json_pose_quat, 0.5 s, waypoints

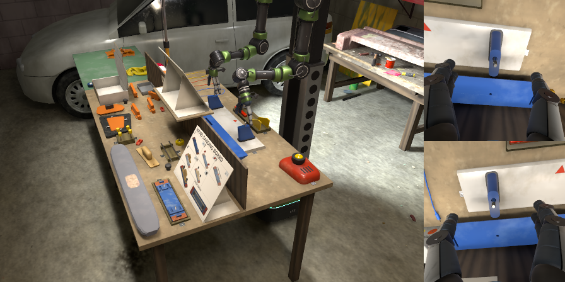R 430 -205 152, -1 1 -100, 0 100 2, 126, tips 0 -75 145, 12 74 146, -12 73 146. L 428 229 151, 1 0 -100, -1 100 0, 126, tips 0 75 146, 12 -74 146, -12 -73 147. Base. Camera 1306 1803 1154, -33 -77 -54, -92 40 -1
{"right": {"position": [0.430, -0.205, 0.152], "rotation": [0.005, 0.001, -1.000, -0.008], "gripper": 0.126, "thumb": [0.000, -0.075, 0.145], "index": [0.012, 0.074, 0.146], "middle": [-0.012, 0.073, 0.146]}, "left": {"position": [0.428, 0.229, 0.151], "rotation": [0.003, -0.006, 1.000, 0.000], "gripper": 0.126, "thumb": [0.000, 0.075, 0.146], "index": [0.012, -0.074, 0.146], "middle": [-0.012, -0.073, 0.147]}, "base": [0.000, 0.000, 0.000]}

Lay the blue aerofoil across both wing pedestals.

{"right": {"position": [0.430, -0.205, 0.127], "middle": [-0.012, 0.074, 0.146]}, "left": {"position": [0.429, 0.228, 0.126], "middle": [-0.012, -0.074, 0.146]}}
